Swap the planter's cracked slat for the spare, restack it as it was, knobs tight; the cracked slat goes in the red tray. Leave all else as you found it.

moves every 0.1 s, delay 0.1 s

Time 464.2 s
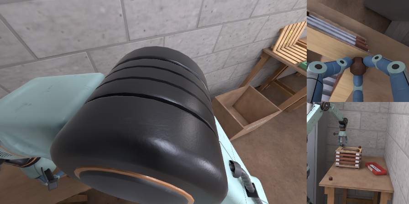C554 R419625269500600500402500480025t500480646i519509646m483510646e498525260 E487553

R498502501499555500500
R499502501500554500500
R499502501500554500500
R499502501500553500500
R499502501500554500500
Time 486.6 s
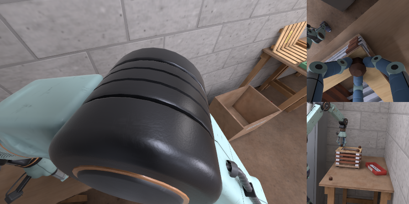C554 R419627269500600500437500578023t500481646i517509646m484510646e497525260 E487553

R500499500499547500500
R500499500499544500500
R500499500500541500500t500517491i477489486m520484486
R500499500500537500500
R500499500500532500500
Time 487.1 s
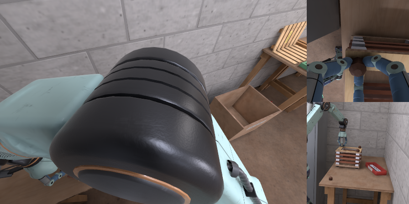C554 R419627269500600500515500599023t500481646i517508646m485511646e497525260 E487553

R499499500500529501500
R499500500500522501500t500519490i475490485m519482486
R499499500500517500500
R499499500500510500500i474490485m519480485
hold
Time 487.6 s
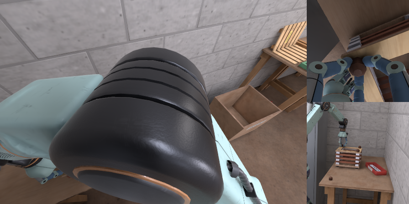C554 R419627269500600500555500584023t500481645i518508646m485511645e497525260 E487553

hold
Rt500514493i480492490m515484490
Rt500505498i493498497m505494497
R499498500t500499500i501500500m499500500
Rt500497500i502502500m497501500
R500498500t500495500i504503500m496502500
R500496500t500482500i515510500m484507500
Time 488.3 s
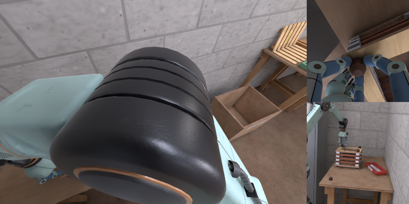C554 R419626269500600500556500583028t500478646i520509646m482513646e497525260 E487553

R500488500t500478500i519513500m477511499
R501479500t500483500i515511500m482508500
R502468500500496500500t500492500i508506500m491504500
R504463502500492500500
R513472507500487499500
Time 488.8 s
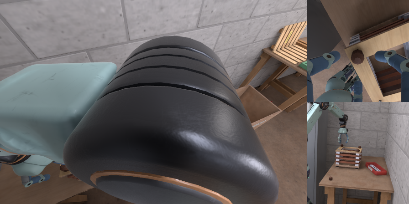C554 R419615269499600500553500585071t500456646i537521646m462522646e501523259 E487553

R525484512500483499500
R534494516500482500500
R538498518500482500500
R539499520500481499500
R539500520500481499500
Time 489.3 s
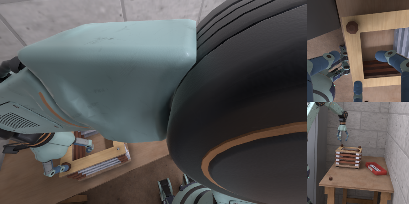C554 R435608277499600500523500597072t500456646i538522646m462522646e515516261 E487553

R539500519500482499500
R540500519501482499500
R540500519501481500500
R540500519500481500500
R540500520500481499500
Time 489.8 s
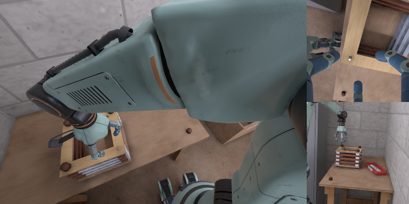C554 R459608289499600500484500599072t500456646i538522646m462522646e534510259 E487553

R540501520501481499500
R539502519501481499500
R539504518501482499500
R538508517501482499500
R536512516500481499500
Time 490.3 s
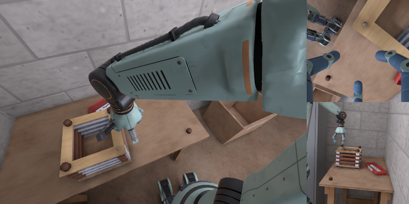C554 R479610299499600500454500589072t500456646i538522646m462522646e544508256 E487553

R535517514500481499500
R535520513501481499500
R535523512501481499500
R535525512501481499500
R535526511501481499500
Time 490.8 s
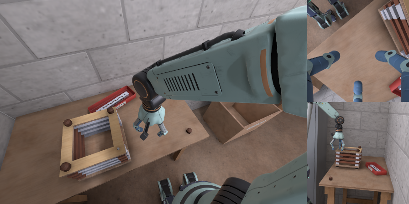C554 R499620306499600500425500567072t500456646i538522646m462522646e547507253 E487553

R534525511501482499500
R534525511500481499500
R534525512500481499500
R534525512501481499500
R535525511501481499500
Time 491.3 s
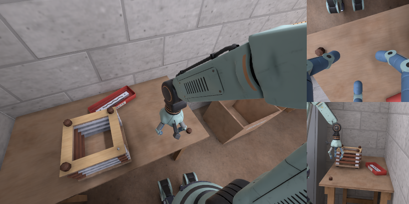C554 R518634312499600499407500537072t500456646i538522646m462522646e545508257 E487553

R535526512501481499500
R534526512501481499500
R534525512500481499500
R534525512500482499500
R533523511501483499500
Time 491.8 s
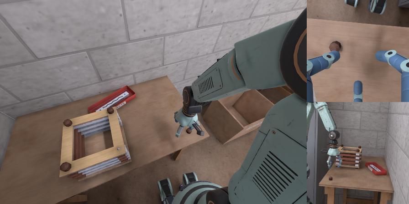C554 R538650319499600499400499499072t500456646i538522646m462522646e544513273 E487553

R529521510501484499500
R522516508501488499500
R514511505500492499500
R508506503500495499500
R504503502
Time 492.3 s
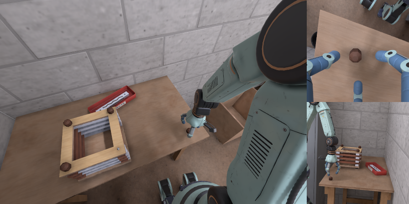C554 R549657322500600499402500479072t500456646i538522646m462522646e547516282 E487553

R502501501500499500500
hold
hold
hold
R499510500t500512500i490494500m510494500
R499520500
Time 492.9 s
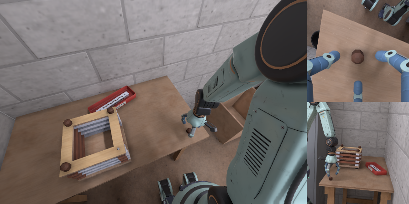C554 R550658323500600500403500478072t500456646i538522646m462522646e547517283 E487553

R500523501t500512500i490494500m510494500
R500520501t500511500i490494500m510494500
R500512500t500511500i490494500m510494500
R500503500501500500500t500510500i490495500m510494500
Rt500502499i496498499m503498499
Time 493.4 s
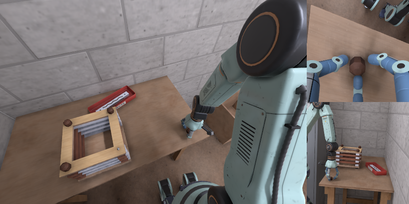C554 R549668323500600499403500478038t500474646i524513647m476514647e547523293 E487553

Rt500506498i492496497m508495497
Rt500501499i498499499m502499499
Rt500506499i493496498m507496498
Rt500509497i489494495m511494495
Rt500510496i487492494m513493494
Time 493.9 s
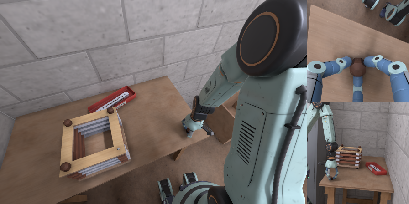C554 R549668323500600500403500478026t500479646i518510646m482511646e547523292 E487553

Rm512493494
Ri488493494
hold
hold
hold
R500490500
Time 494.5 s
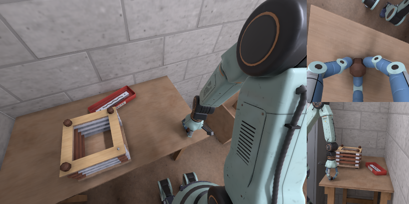C554 R549668323500600500403500478024t500480646i517510646m483510645e547523292 E487553

R498478499500498500500
R489469495500491500500
R477465491500483500500
R466466488500475500500
R459469486499469500500
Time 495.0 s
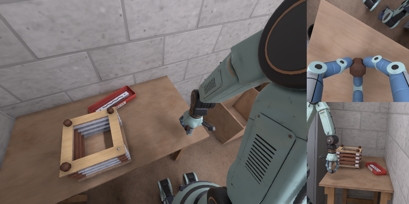C554 R542653320500600501408500460024t500480646i517510646m483510645e545515279 E487553

R457471485499466500500
R457471486500465500500
R456471485500465500500
R456471485499466501500
R455471485499466501500
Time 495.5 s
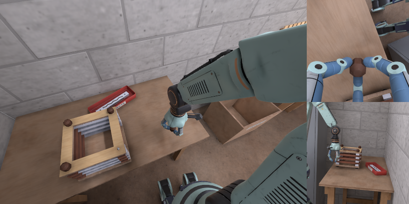C554 R519637313501600501450501413024t500480646i517510646m483510645e544509261 E487553

R456471485499466501500
R455471485499466501500
R456472485499466500500
R455475483500465500500
R453479481499464501500
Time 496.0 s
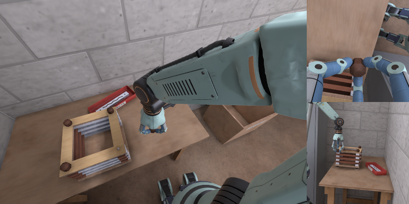C554 R493620303501600501519501402024t500480646i517510646m483510645e546507254 E487553

R453486478499463501500
R452494475499462501500
R456503474499466500500
R461508475499470501500
R472508481499478501500
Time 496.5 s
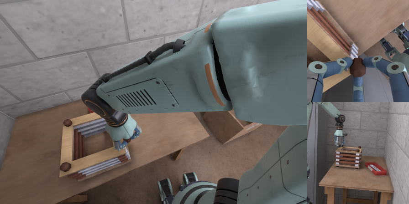C554 R469618290501600500575500433024t500480646i517510646m483510645e537509259 E487553

R481507487499485501500i488494494
R489505492500492501500
R495503496500496501500
R498501498
R499500500
